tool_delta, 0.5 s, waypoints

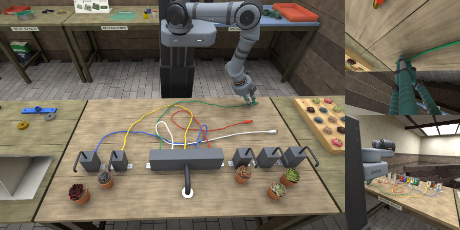R 465 698 770, 57 82 9, -81 58 -13, 19. Base. Camera 719, 0 72 69, 100 0 0

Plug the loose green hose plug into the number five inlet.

R500500501500500500481 B500500500
